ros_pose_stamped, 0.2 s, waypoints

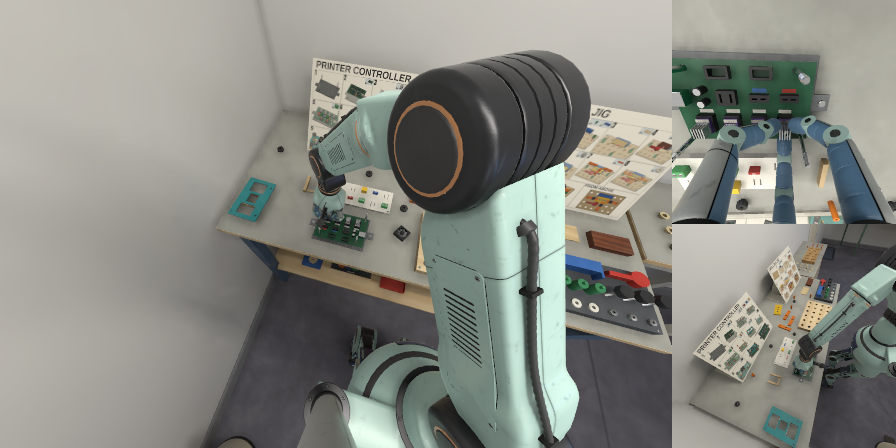R 368 345 41, 1 3 -100, 47 88 3, 10, tips 0 -12 146, 13 7 146, -11 7 146. Base. Camera 32 228 669, 44 13 -89, 28 -96 0
pose: {position: {x: 0.3677, y: 0.3455, z: 0.0407}, orientation: {x: 0.243, y: 0.970, z: 0.017, w: 0.002}}
gripper: {position: 0.0103}
thumb: {thumb_x: 0.0000, thumb_y: -0.0123, thumb_z: 0.1464}
index: {index_x: 0.0126, index_y: 0.0072, index_z: 0.1462}
middle: {middle_x: -0.0107, middle_y: 0.0067, middle_z: 0.1457}
base: {forward: 0.0000, left: 0.0000, turn_left: 0.000}

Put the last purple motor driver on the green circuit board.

pose: {position: {x: 0.3677, y: 0.3455, z: 0.0327}, orientation: {x: 0.249, y: 0.969, z: 0.011, w: 0.002}}
gripper: {position: 0.0000}
thumb: {thumb_x: 0.0010, thumb_y: 0.0038, thumb_z: 0.1374}
index: {index_x: -0.0079, index_y: -0.0073, index_z: 0.1307}
middle: {middle_x: 0.0058, middle_y: -0.0018, middle_z: 0.1352}
base: {forward: 0.0005, left: 0.0000, turn_left: 0.000}
